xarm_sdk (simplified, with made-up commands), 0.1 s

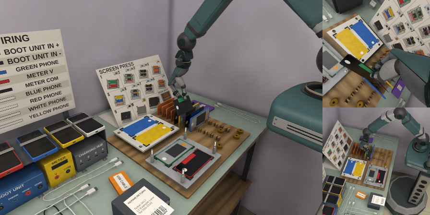R 520 129 176, -50 -11 -86, 84 19 -51, 0, tips 15 39 125, 24 50 125, 7 54 125. Base. Camera -70 735 563, 69 -56 -46, -63 -77 1
arm.set_servo_cartesian([520.0, 129.0, 175.5, -149.3, -0.1, 102.7])
arm.set_gripper_position(0)
arm.move_thumb(14.7, 38.6, 124.5)
arm.move_index(23.9, 49.8, 125.4)
arm.move_middle(6.5, 53.6, 125.0)
base.move(0.0, 0.0, 0.0)

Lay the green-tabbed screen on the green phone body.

arm.set_servo_cartesian([494.1, 184.9, 174.1, -139.4, 0.5, 103.3])
arm.move_thumb(17.0, 50.7, 120.5)
arm.move_index(22.5, 47.7, 124.4)
arm.move_middle(6.2, 50.3, 123.5)
base.move(-0.1, 0.0, 0.0)
